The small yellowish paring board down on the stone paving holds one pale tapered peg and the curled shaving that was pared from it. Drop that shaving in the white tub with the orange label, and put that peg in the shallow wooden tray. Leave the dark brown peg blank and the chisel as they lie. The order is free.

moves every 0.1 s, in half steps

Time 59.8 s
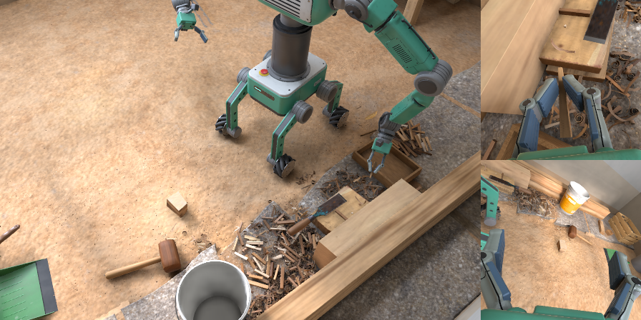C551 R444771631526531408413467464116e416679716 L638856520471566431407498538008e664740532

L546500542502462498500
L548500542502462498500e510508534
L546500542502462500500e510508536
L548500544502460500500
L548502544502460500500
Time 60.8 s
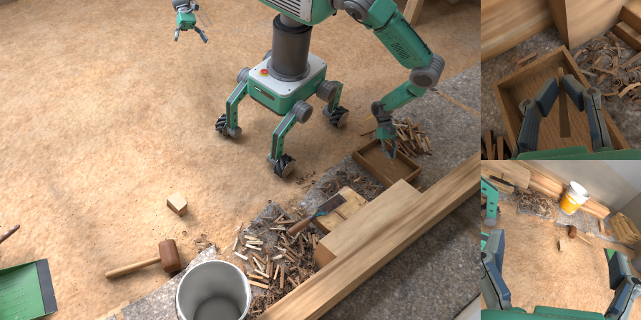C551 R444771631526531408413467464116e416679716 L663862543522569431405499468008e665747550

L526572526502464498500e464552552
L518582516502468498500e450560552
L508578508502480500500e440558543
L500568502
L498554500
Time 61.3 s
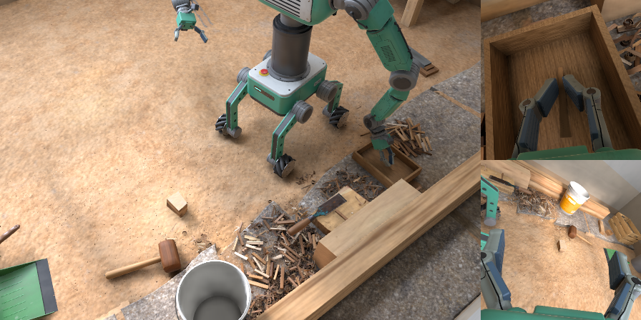C551 R444771631526531408413467464116e416679716 L668882547537569438414500448008e651762563

L498538500
L500522500
L500510500502500500515
hold
hold
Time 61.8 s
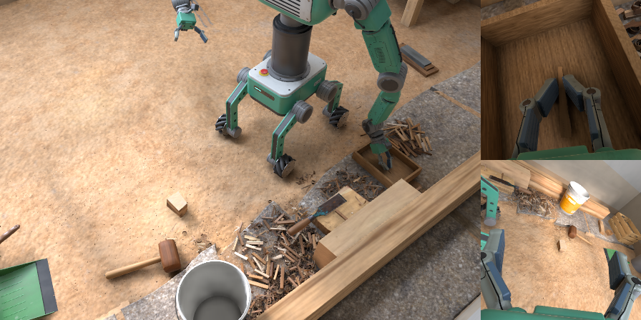C551 R444771631526531408413467464116e416679716 L668888547537569438414500448008e644767566

hold
hold
hold
hold
hold
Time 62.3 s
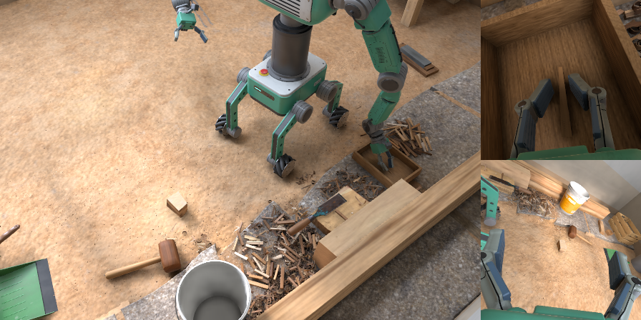C551 R444771631526531408413467464116e416679716 L668888547537569438414500448023e644767566

L498478500
L498450498
L500420494500508500500
L494404490498516500497
L482400476498526500500
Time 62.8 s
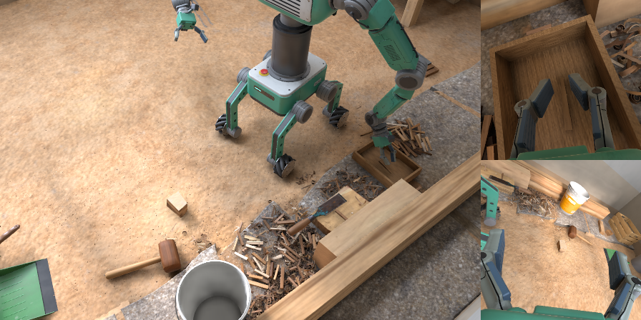C551 R444771631526531408413467464116e416679716 L667873546534569436412500453024e659755557

L466410460496534500493
L453432442496538500500e529452446
L445458433496538500500e512468452
L439478425496540502500e500482456
L437490425496540502500
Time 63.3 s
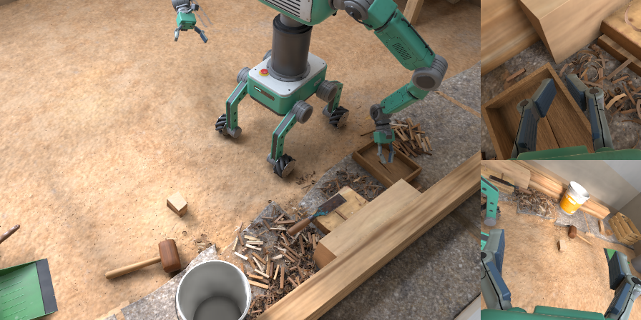C551 R444771631526531408413467464116e416679716 L654858531511568427401499484017e665744543

L437494427496538500500
L437496429496538500500
L437496425496540500500
L437498425498538500500e488490464
L435500421498536500500e486492466
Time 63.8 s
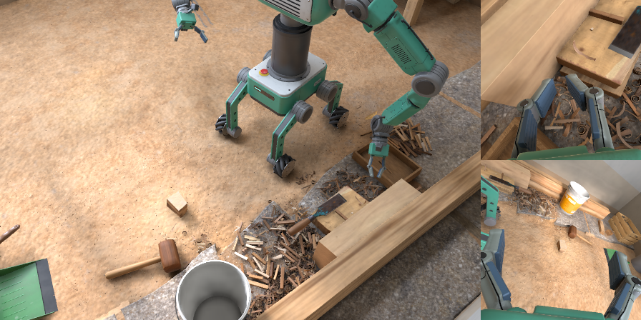C551 R444771631526531408413467464116e416679716 L637858511486565426402500519017e662742532

L439504423498534500500e482496468
L455512426498530500500e478504474
L475524436500522502500e478514486
L492530452500512502500
L504528468
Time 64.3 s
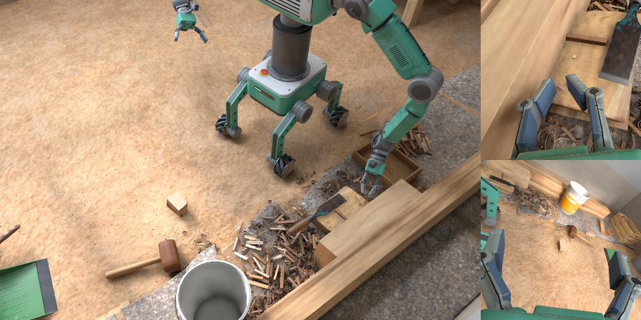C551 R444771631526531409413467464116e416679716 L627863494469564430409500541017e656744527

L506516486
hold
hold
L500512496492498502500
L500528492486498504500
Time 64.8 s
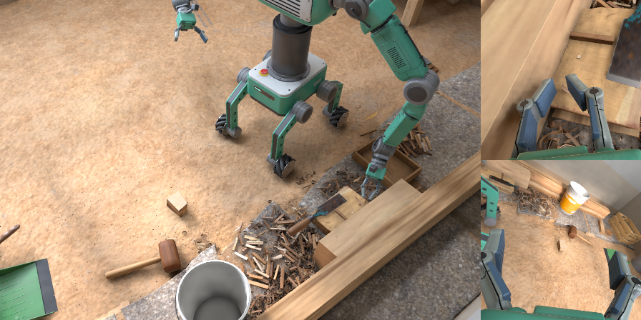C551 R444771631526531408413467464116e416679716 L628866491468563429409500541017e654748529

L498532496490500504500
L500524498496500502500
L500514498
L500506498
hold
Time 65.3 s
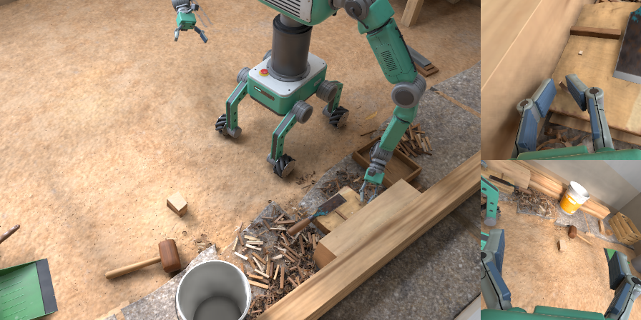C551 R444771631526531408413467464116e416679716 L628872490467559426409500540017e648756533

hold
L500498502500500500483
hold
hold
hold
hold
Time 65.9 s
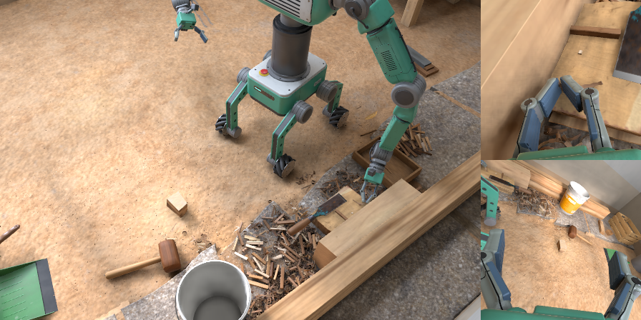C551 R444771631526531408413467464116e416679716 L628872490467559426409500540003e648756534

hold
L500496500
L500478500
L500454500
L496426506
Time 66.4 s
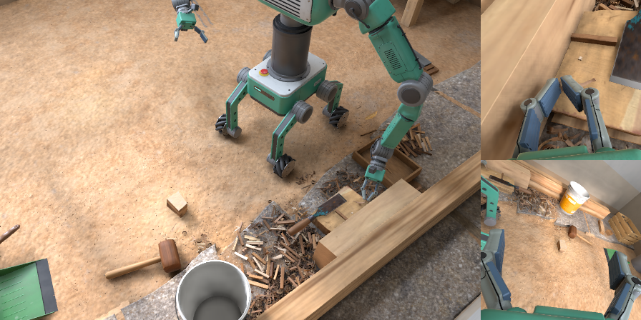C551 R444771631526531408413467464116e416679716 L627866491468559426408500540005e651751531

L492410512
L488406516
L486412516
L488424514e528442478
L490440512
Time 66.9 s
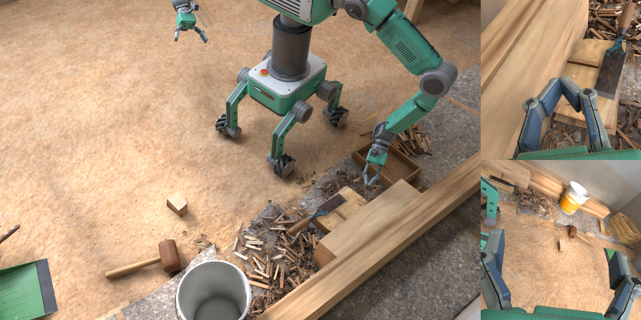C551 R444771631526531408413467464116e416679716 L624844495468559426408500540000e662732522

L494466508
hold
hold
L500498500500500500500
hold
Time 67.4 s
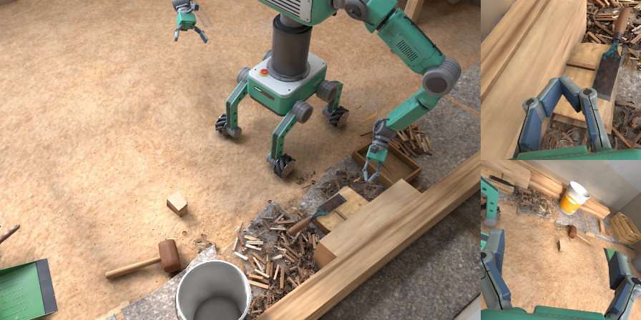C551 R444771631526531408413467464116e416679716 L624841495468559426408500540000e663729520

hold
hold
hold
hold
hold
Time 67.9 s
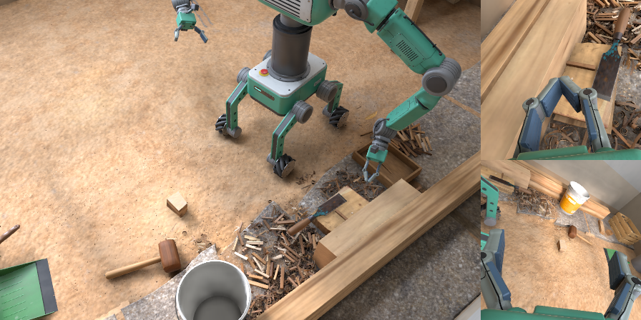C551 R444771631526531408413467464116e416679716 L624841495468559426408500540000e663729520

L518520516502508498510
L534544530506516496508
L546566542510524494500
L548576544514528492511
L546584546514532490500
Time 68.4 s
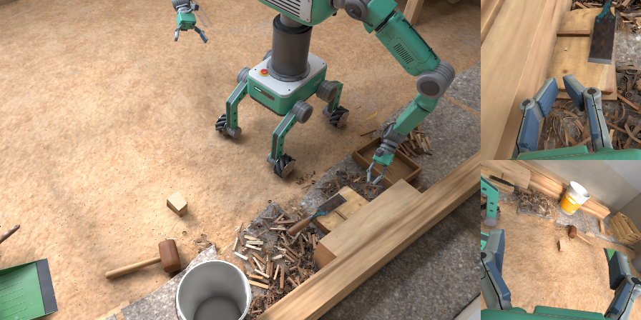C551 R444771631526531408413467464116e416679716 L633856504458566438418501557008e662736525

L540586540514532490504
L534582534512528490500
L526570526510522492509
L520558520508514494500
L514544512504506496500
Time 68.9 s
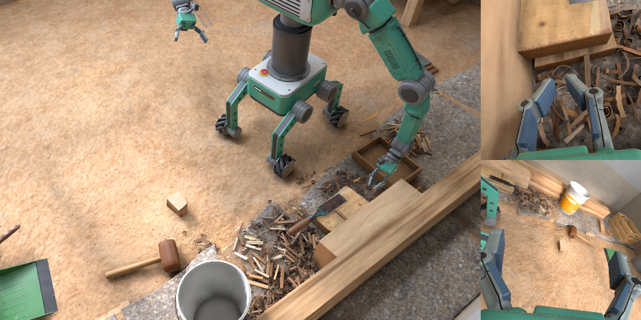C551 R444771631526531409413467464116e416679716 L641876512451574454431500573015e653751533

L508522506
hold
L502498500
hold
L500498498500500498496
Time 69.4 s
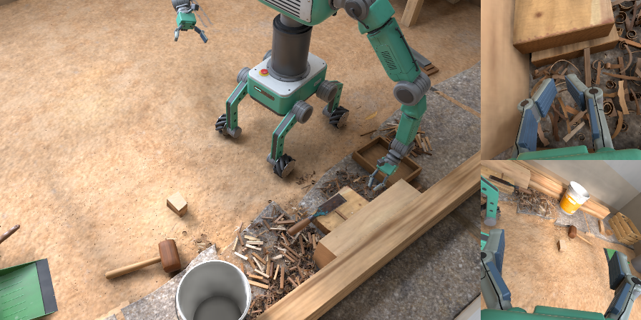C551 R444771631526531408413467464116e416679716 L641878512451574454431500573015e651755536

L498498492506502486500
L494500488512504474500e520460462
L492498486514504470500
L494498488516504468500
L494498488516506468500
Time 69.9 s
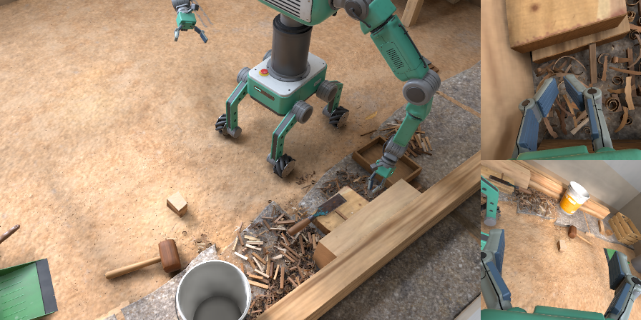C551 R444771631526531408413467464116e416679716 L640878509470589464435508575011e654746528

L494498488516506468500
L494500490516504470500
L492500492516504470500
L492502494516506470500
L496504494516506470500e431494431
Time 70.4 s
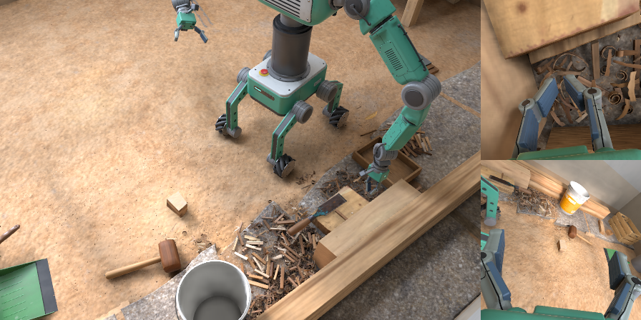C551 R444771631526531408413467464116e416679716 L638879507494598479441514580011e650742517

L494508508516504476500e415504435
L496506508510502482500e407508441
L506498492504502486500e404506447
L506498490504500488500e400508457
L504500496506500488500e396514469
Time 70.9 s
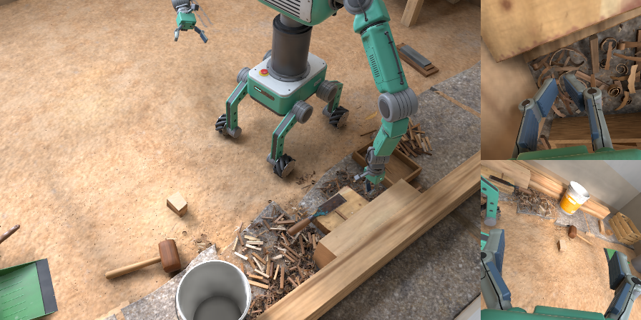C551 R444771631526531409413467464116e416679716 L638880508507599488445514582011e627743502

L502500490504502486500e386518479
L502500482506504482500e364526491
L498502482508504478500e356532509
L494506484510504474500e370536527
L494510488512504470500e398536537
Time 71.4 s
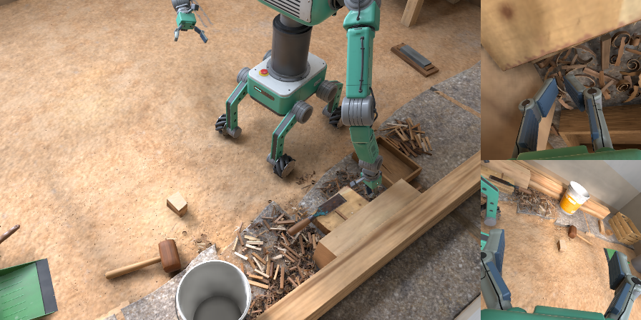C551 R444771631526531408413467464116e416679716 L638881504525597495451518585011e595749502

L494516492512504472500e432534541
L494522496510504478500
L496520498506502486500
hold
hold
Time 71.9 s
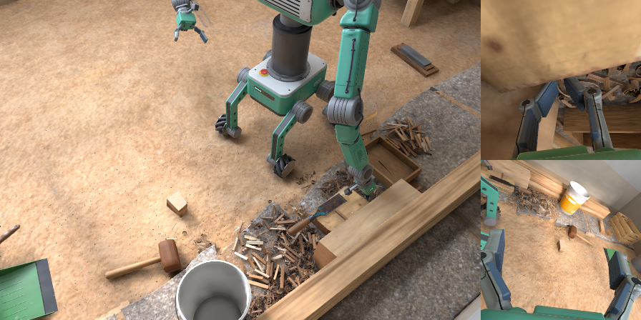C551 R444771631526531408413467464116e416679716 L637884503539592500455519587011e587755509

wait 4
L500500502
hold
hold
hold
L498506498
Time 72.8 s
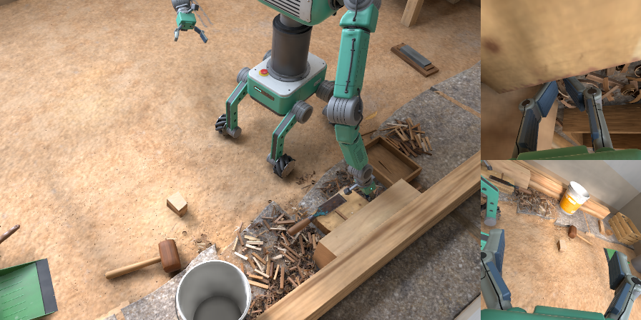C551 R444771631526531408413467464116e416679716 L637885503538592500455519587011e587756509

L498512496
L498514496
L500514498
L500510498
hold
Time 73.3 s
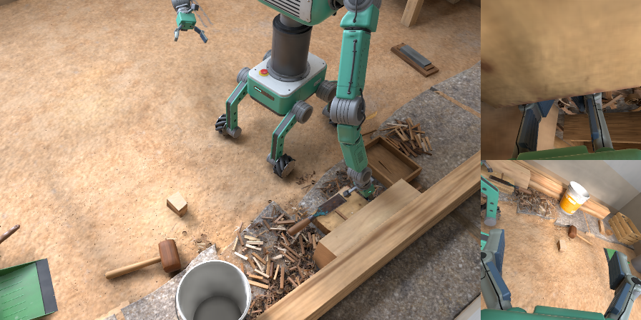C551 R444771631526531408413467464116e416679716 L637888503539592500455519587011e590758512

L498500498
L498500498500502500489
hold
L500498500500500500500
L500498500
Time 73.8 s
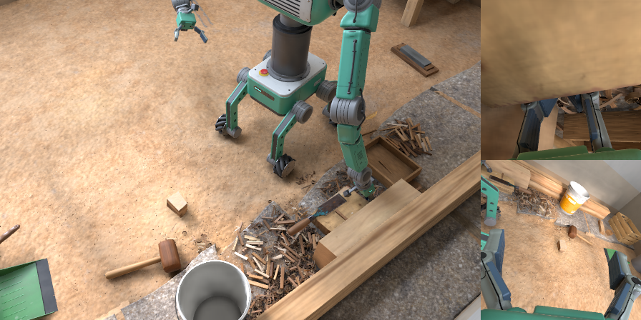C551 R444771631526531408413467464116e416679716 L637888503539592500455519588004e590759512

L496496494
L500482496
L504466498498500504500
L506452504494498512500e470466466
L510446506488494520500e476462464
